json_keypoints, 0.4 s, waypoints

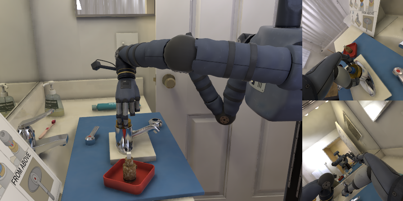R 494 -227 290, 62 78 -5, 75 -58 31, 96, tips 15 -12 123, 21 106 124, 4 106 125, -13 107 122, -28 104 102. L 562 26 113, -1 0 -100, 4 -100 0, 44, tips 16 -18 124, 24 -77 125, 6 -77 125, -10 -40 66, -21 -39 60. Base. Camera 494 870 453, -2 -95 -31, -100 3 -1
{"right": {"points": [419.0, -320.6, 296.1, 450.1, -193.3, 272.0, 537.6, -260.8, 307.4], "thumb": [15.0, -12.0, 123.1], "index": [21.1, 105.7, 124.2], "middle": [4.0, 106.3, 125.3], "ring": [-12.5, 106.7, 121.6], "little": [-28.1, 104.4, 102.2]}, "left": {"points": [563.2, 26.0, 232.7, 563.8, -6.3, 112.7, 561.0, 58.1, 112.7], "thumb": [15.6, -17.6, 124.3], "index": [23.5, -77.1, 125.5], "middle": [6.1, -77.1, 125.3], "ring": [-9.7, -40.2, 66.0], "little": [-21.0, -39.5, 59.6]}, "base": [0.0, 0.0, 0.000]}

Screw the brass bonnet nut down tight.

{"right": {"points": [419.3, -320.5, 296.0, 450.4, -193.2, 271.8, 537.9, -260.7, 307.2]}, "left": {"points": [563.1, 26.1, 232.7, 552.6, 4.3, 112.8, 571.9, 47.5, 112.6], "thumb": [15.6, -33.3, 121.7], "index": [22.5, -66.1, 123.9], "middle": [5.9, -67.1, 122.8], "ring": [-9.7, -40.2, 60.9], "little": [-20.1, -39.6, 55.4]}, "base": [0.1, 0.0, 0.000]}
